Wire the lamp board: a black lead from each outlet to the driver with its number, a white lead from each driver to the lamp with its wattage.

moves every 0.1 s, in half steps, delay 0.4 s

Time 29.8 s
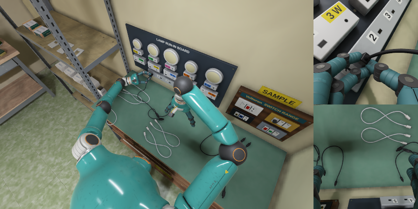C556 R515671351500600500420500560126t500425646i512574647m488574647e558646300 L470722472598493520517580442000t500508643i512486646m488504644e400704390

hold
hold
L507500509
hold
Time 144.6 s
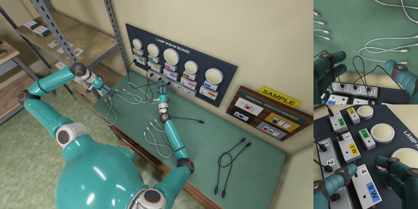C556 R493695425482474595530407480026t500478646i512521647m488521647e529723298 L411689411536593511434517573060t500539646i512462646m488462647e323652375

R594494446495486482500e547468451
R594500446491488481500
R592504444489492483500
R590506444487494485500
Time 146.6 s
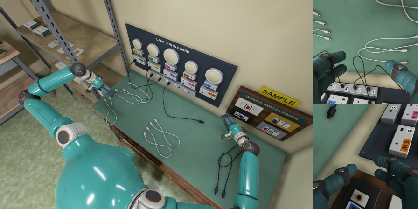C556 R586710363489548587469415543026t500478646i512521647m488521647e561680243 L411689411536593511434517573060t500539646i512462646m488462647e323652375

R540534465482522477500
R538536467482522477500
R536536470482522475500
R534536474484522475500
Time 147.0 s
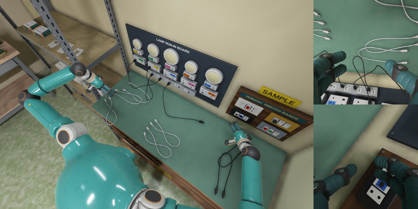C556 R597719354513560579465429561026t500478646i512521647m488521647e560672239 L411689411536593511434517573060t500539646i512462646m488462647e323652375

R532536478484524475500
R529534482484524473500
R527534488484522473500
R522528498487516479500
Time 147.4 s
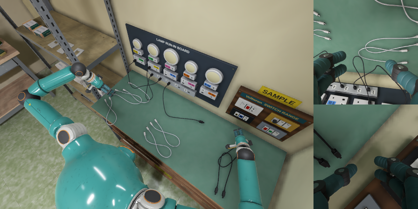C556 R606727346536566566464444575026t500478646i512521647m488521647e560672239 L411689411536593511434517573060t500539646i512462646m488462647e323652375

R518522503491512483500
R510514503495508490500
hold
R500500500
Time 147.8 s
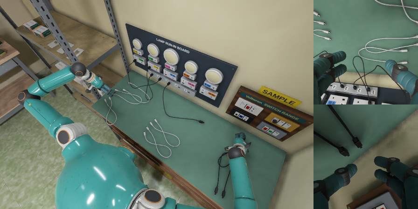C556 R612734343558563551469460586026t500478646i512521647m488521647e561679243 L411689411536593511434517573060t500539646i512462646m488462647e323652375

hold
R502502502t500501500i500499500m500499500
R507516513500498500500
R512530523500496500500t500504500i500496500m500496500
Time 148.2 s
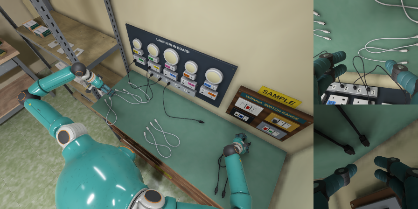C556 R614737343564561546470465589026t500478646i512521647m488521647e561682246 L411689411536593511434517573060t500539646i512462646m488462647e323652375

R516538525t500505498i500496499m500496499
R515540521500498500500t500503500i500497500m500497500
R507534515t500505499i500497499m500496499
R504528506500498500500t500500501i500499500m500499500
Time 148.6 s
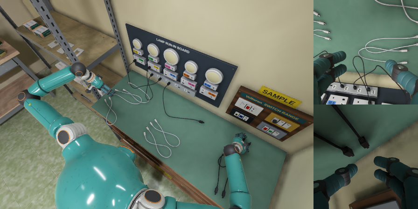C556 R616740346564561547469465588023t500479646i512520647m488520647e561684248 L411689411536593511434517573060t500539646i512462646m488462647e323652375

R502520504
R502516500
R500508500
hold
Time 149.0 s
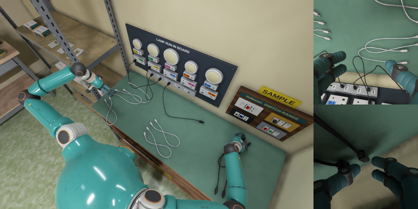C556 R618748349563561548468465588015t500484645i512516646m488516646e560690253 L411689411536593511434517573060t500539646i512462646m488462647e323652375

hold
R500502500t500501500i500498500m500499500
Rt500504499m500498500
Rt500508497i500495498m500495498
Rt500513495i500492497m500491497
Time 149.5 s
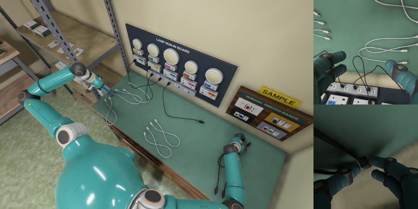C556 R618749349563561548468465588016t500483645i512516646m488516646e560691253 L411689411536593511434517573060t500539646i512462646m488462647e323652375

R500500500t500514494i500489496m500488496
Rt500509496i500491497m500493498
Rt500508497i500488496m500496499
Rt500509496i500487495
Ri500486495m500498499
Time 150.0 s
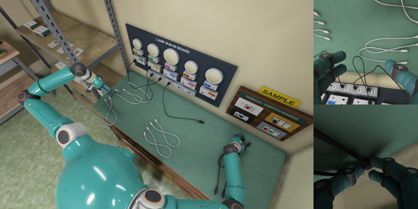C556 R618750349563561548468465588003t500491643i512514645m488508644e560691253 L411689411536593511434517573060t500539646i512462646m488462647e323652375

Rt500510496m500497499
hold
Ri500485494
Rt500511495
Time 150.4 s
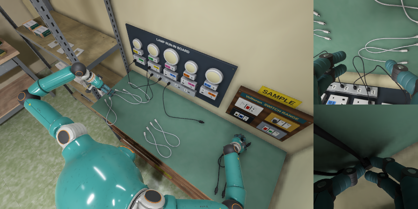C556 R618750349563561548468464588001t500491643i512514646m488505643e560691253 L411689411536593511434517573060t500539646i512462646m488462647e323652375

Rt500513494i500483493m500495498
R494492494t500515492i500481492m500494497
R487486489500498502500i500480492
R481484485499494508500m500495498
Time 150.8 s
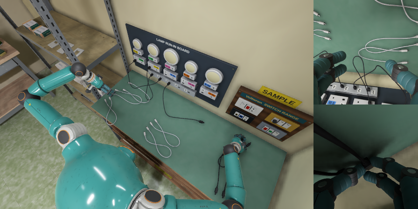C556 R618750349563561548468465588000t500492643i512514646m488503642e560691253 L411689411536593511434517573060t500539646i512462646m488462647e323652375

R479486485499488514500i500479491e506458476
R477484486499480522500e506446474
R473478488500476526500
R475470488502474528500
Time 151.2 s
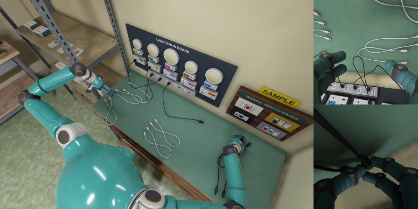C556 R615748347560563549467464587000t500492643i512514646m488501642e560688250 L411689411536593511434517573060t500539646i512462646m488462647e323652375

R479460489502474528500e499466478
R483450491502474526500e497480480
R482442493504472526500
R484426495506470526500
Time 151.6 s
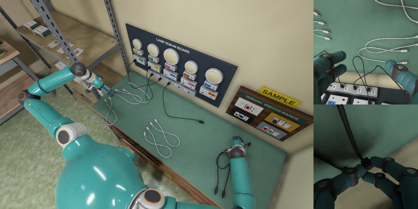C556 R609743345539572557460457581000t500492643i512514646m488500642e561677245 L411689411536593511434517573060t500539646i512462646m488462647e323652375

R482420497506470524500
R484408499508470523500
R486398499510472523500
R486396501512474523500
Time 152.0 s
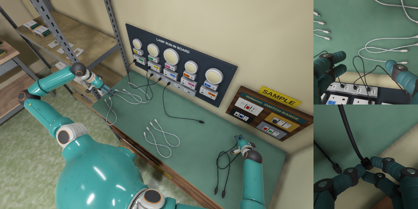C556 R605730343512575565454447571000t500492643i512514646m488500642e561673241 L411689411536593511434517573060t500539646i512462646m488462647e323652375

R486396505513476521500e506482536
R486398505511480517500
R485398507513482517500
R483400509513484517500t500514493i500478490
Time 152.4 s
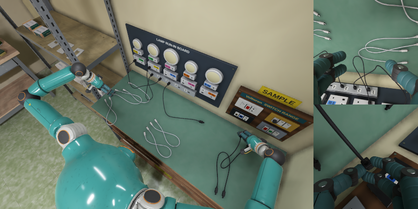C556 R602708343485570570450433555000t500492643i512514646m488500642e561671245 L411689411536593511434517573060t500539646i512462646m488462647e323652375

R483398513513486515500
R479400515515490515500
R475402518517490515500
R470404524517494517500e498472530
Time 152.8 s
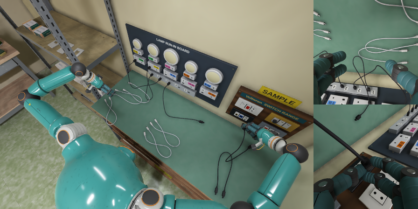C556 R598684344466559573453422541000t500492643i512514646m488500642e562666254 L411689411536593511434517573060t500539646i512462646m488462647e323652375

R466408530517496517500e495478520
R460412533519500517500e499488508
R451420541519502519500e498498496
R440432550521506521500e501510482
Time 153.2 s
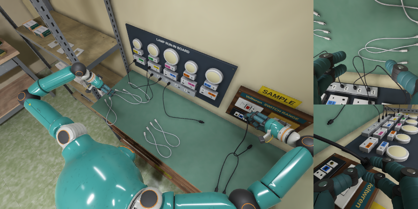C556 R592662348455546577460413528000t500492643i512514646m488500642e562661262 L411689411536593511434517573060t500539646i512462646m488462647e323652375

R438448552519508519500
R460472531511506513500
R487490509
R500500500
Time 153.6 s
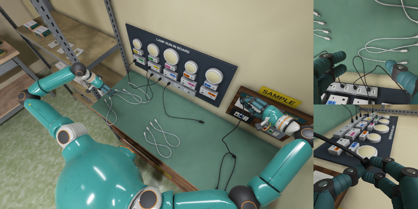C556 R581644358451528583473405516000t500492643i512514646m488500642e562660261 L411689411536593511434517573060t500539646i512462646m488462647e323652375

hold
hold
hold
hold
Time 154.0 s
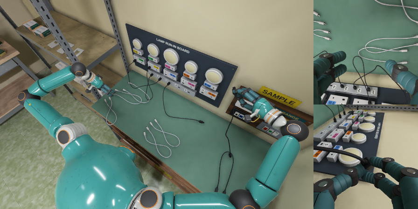C556 R576640362452521585479403512000t500492643i512514646m488500642e562661260 L411689411536593511434517573060t500539646i512462646m488462647e323652375

hold
hold
hold
Rt500514494i500477489m500496498
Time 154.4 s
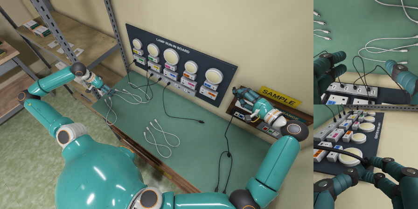C556 R576640362452521585479403512000t500492643i512514646m488500642e562662260 L411689411536593511434517573060t500539646i512462646m488462647e323652375

hold
hold
hold
Rt500516492m500495498
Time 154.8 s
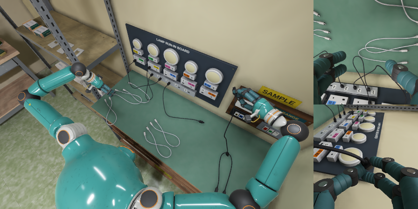C556 R576640362452521585479403512000t500492644i512513646m488500642e562662260 L411689411536593511434517573060t500539646i512462646m488462647e323652375

hold
hold
hold
hold
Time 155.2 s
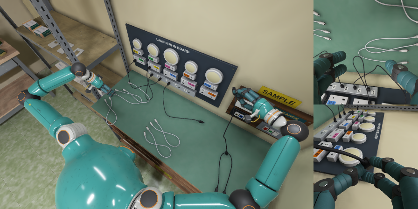C556 R576640362452521585479403512000t500492644i512513646m488500642e562662260 L411689411536593511434517573060t500539646i512462646m488462647e323652375

hold
hold
R492500493
R485498487
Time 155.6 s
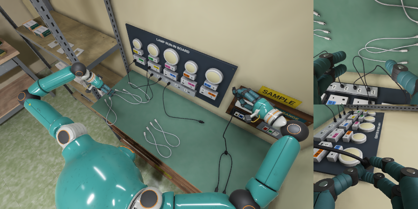C556 R576640362452521585479403512000t500492644i512513646m488499642e562662260 L411689411536593511434517573060t500539646i512462646m488462647e323652375

R473494486498498502500e501510484
R460490495494494504500
R446488520489490507500
R437488546489488509500
